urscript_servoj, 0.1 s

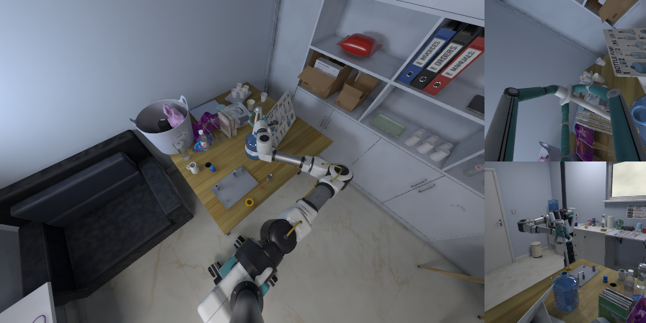R joints 109 99 -116 122 -3 -64 -81, 569 -666 453, 76 -64 -13, -5 15 -99, 29, tips 0 -20 198, 18 11 199, -18 11 199. Torso joints 359. Base. Head -43 57. Camera 54 -59 1121, 39 -36 -84, -68 -73 0
servoj([1.8939, 1.7290, -2.0247, 2.1299, -0.0439, -1.1108, -1.4222])
rq_move(212)
set_thumb([0.000, -0.020, 0.198])
set_index([0.018, 0.011, 0.199])
set_middle([-0.018, 0.011, 0.199])
set_torso([0.359])
set_base([0.000, 0.000, 0.0000])
set_head([-0.7503, 1.0012])

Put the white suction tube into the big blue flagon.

servoj([1.8793, 1.7559, -2.0329, 2.0875, -0.1497, -1.0474, -1.4433])
rq_move(234)
set_thumb([0.000, -0.006, 0.194])
set_index([-0.005, -0.002, 0.189])
set_middle([0.004, -0.002, 0.189])
set_base([0.000, 0.000, 0.0001])
